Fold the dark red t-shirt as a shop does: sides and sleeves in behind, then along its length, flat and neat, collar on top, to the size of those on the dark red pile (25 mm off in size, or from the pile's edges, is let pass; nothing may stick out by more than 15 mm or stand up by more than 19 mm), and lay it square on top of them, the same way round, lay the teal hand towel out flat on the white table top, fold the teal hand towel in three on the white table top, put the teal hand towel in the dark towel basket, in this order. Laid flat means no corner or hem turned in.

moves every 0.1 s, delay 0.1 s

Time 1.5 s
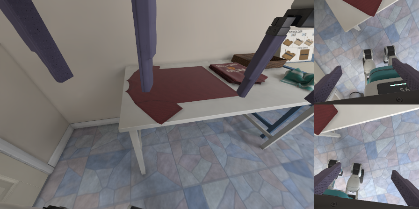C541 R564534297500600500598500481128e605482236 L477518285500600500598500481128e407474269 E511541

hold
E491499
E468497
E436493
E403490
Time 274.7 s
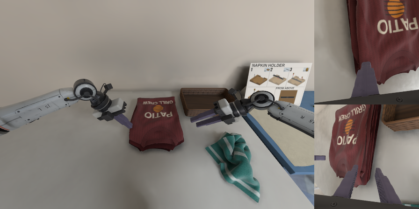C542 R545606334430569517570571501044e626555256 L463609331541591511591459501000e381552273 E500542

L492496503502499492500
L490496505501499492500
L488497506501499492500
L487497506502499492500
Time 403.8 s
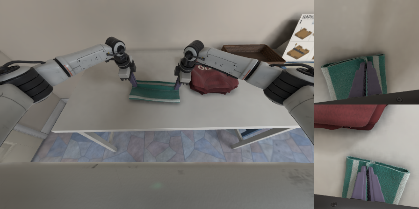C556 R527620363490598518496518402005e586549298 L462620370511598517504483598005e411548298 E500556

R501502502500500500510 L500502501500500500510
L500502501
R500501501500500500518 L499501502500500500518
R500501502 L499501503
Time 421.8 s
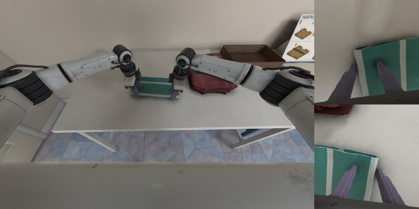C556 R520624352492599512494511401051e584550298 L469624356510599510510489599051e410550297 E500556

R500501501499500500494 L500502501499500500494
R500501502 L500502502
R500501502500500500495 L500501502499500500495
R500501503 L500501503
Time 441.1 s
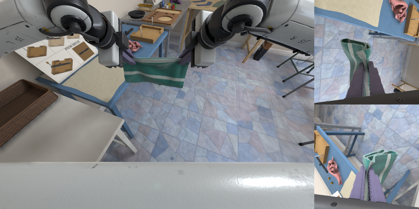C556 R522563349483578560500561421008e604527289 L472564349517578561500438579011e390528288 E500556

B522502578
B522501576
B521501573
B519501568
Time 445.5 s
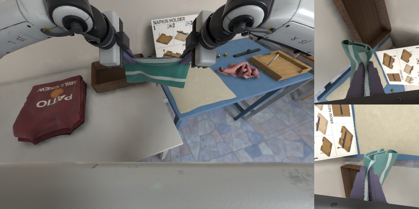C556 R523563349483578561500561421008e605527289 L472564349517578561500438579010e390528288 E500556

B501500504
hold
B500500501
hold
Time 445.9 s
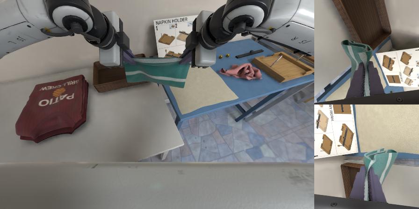C556 R523563349483578561500561421008e605527289 L472564349517578561500438579010e390528288 E500556

hold
hold
hold
hold
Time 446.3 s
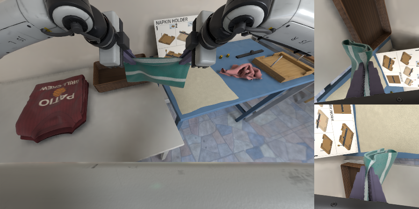C556 R523563349483578561500561421008e605528289 L472564349517578561500438579010e390528288 E500556

hold
hold
hold
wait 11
B500500509
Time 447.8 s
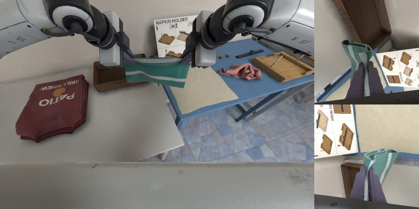C556 R523563349483578561500561421008e605528289 L472564349517578561500438579010e390528288 E500556

B500500524
R499500500 B500500541
R498500500 L498500500 B500500554
B500500561
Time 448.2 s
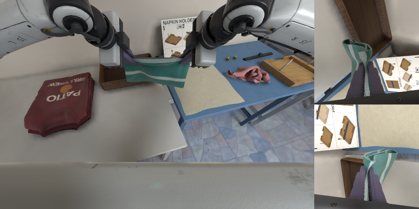C556 R523563349482578561500561421008e605528289 L472564349517578561500438579010e390528288 E500556

R499500500 L499500499 B500500561
B500500556
B500500544
B500500528
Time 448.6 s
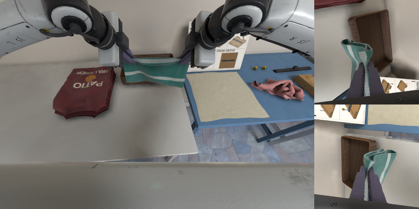C556 R522564349483578560500561421008e605527289 L472564349517577561500438579010e390528288 E500556

R502499500
L502500501
R502500499
hold
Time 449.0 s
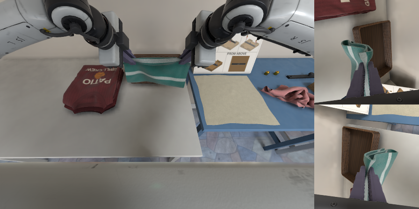C556 R523563349483578561500561421008e605527289 L472564349517578561500438579010e390528288 E500556

hold
hold
hold
hold
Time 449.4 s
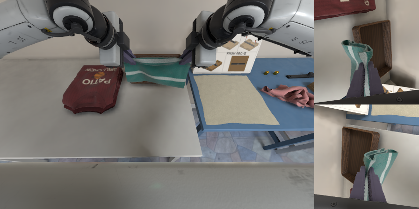C556 R523564349483578561500561421008e605528289 L472564349517577561500438579010e390528288 E500556

hold
hold
hold
hold
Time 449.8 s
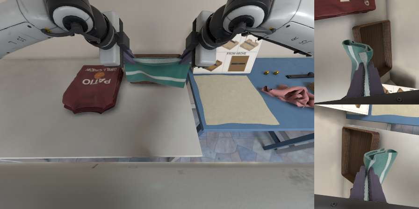C556 R523564349483578561500561421008e605528289 L472564349517578561500438579010e390528288 E500556

hold
hold
R500501520502500500500 L500500519502500500500
R501501539503499500500 L501501539503499500500
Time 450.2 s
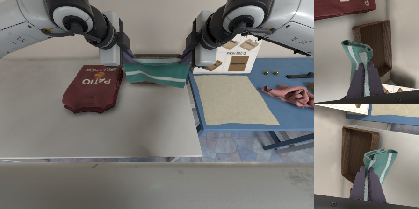C556 R523564349483578561500561421008e605528289 L472564349517578561500438579010e390528288 E500556

R501503546504499500500 L501503545503499499500
R501503544505500500500 L501503543505500499500
R501502542505500499500 L501502541505500500500
R501503541505499499500 L501503540505499500500
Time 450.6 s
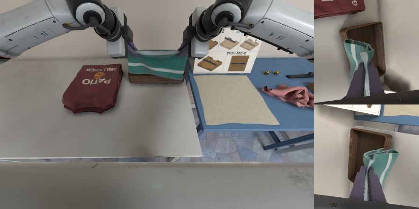C556 R523564367482575564500565424008e601530292 L472565367517575564500435576010e395530291 E500556

R501504540505499500500 L501503539505500500500
R501504539505499500500 L501503537505500500500
R500503537505499500500 L501503536505500499500
R501504535505500500500 L501504535505500499500
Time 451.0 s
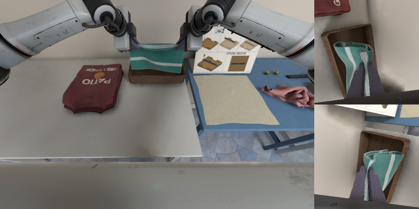C556 R523566385482571568501570428008e595532296 L473566384516571569500431572010e401532295 E500556

R501505533505500500500 L501505532505499500500
R501505531505500500500 L501505531505499500500
R500505529505500500500 L500504529505500500500
R500505528505499500500 L500505527505500500500
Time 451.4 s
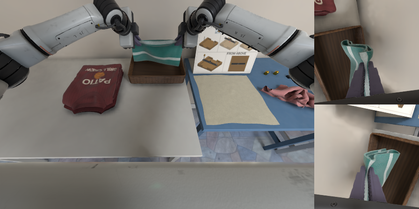C556 R523568400482567572501574432008e588534299 L473568399516567573499426568010e408534298 E500556

R500505527505499500500 L500506526505500500500
R500506526505500500500 L500506526505500500500
R500507525505501500500 L500506525505500500500
R500508524505500500500 L500507524505500499500
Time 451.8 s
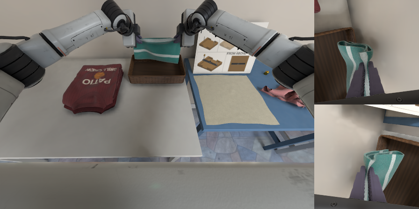C556 R523571412481562576501578437008e581536301 L473571411516562577499422563010e415536301 E500556

R500509523505500500500 L500508523505500499500
R500509522505500500500 L500509522505500500500
R500509520505500500500 L500509520505500500500
R500509517505500500500 L500509517505500500500
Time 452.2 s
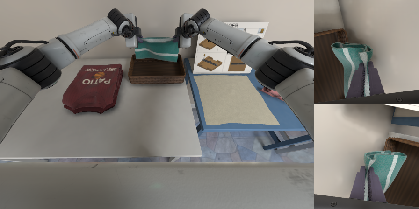C556 R523575422481557580501582442008e573539303 L473575421517557581499418558010e423539302 E500556

R500509514505500500500 L500509514505499500500
R500509511504500500500 L499509511505499500500
R500510508503501500500 L500509508
R500510505 L500510506502500500500
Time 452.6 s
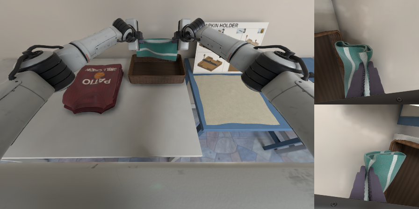C556 R523579428481552583501585447008e566542304 L472579428516552584499415552010e429542303 E500556

R501511504501500500500 L500511504
R500511504502500500500 L500511504502500500500
R500511503 L500511503
R500510502 L499511502
